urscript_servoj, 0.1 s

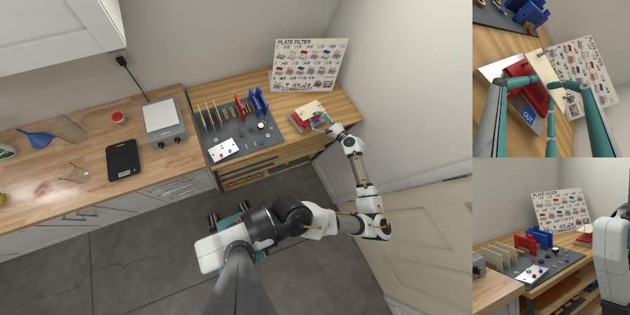R joints 129 128 -122 107 113 -29 12, 474 -669 100, 95 10 -29, 23 -84 50, 30, tips 0 -29 199, -4 -2 191, -26 15 200. Torso joints 334. Base. Camera 67 -32 973, 34 -13 -93, -36 -93 -1
servoj([2.2542, 2.2321, -2.1371, 1.8703, 1.9774, -0.5100, 0.2054])
rq_move(212)
set_thumb([0.000, -0.029, 0.199])
set_index([-0.004, -0.002, 0.191])
set_middle([-0.026, 0.015, 0.200])
set_torso([0.334])
set_base([0.000, 0.000, 0.0000])

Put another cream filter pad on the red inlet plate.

servoj([2.1916, 2.1761, -2.1707, 1.8563, 1.9284, -0.4740, 0.2634])
rq_move(202)
set_thumb([0.000, -0.024, 0.198])
set_index([-0.023, -0.013, 0.180])
set_middle([-0.012, 0.020, 0.197])
set_base([0.000, 0.000, -0.0001])
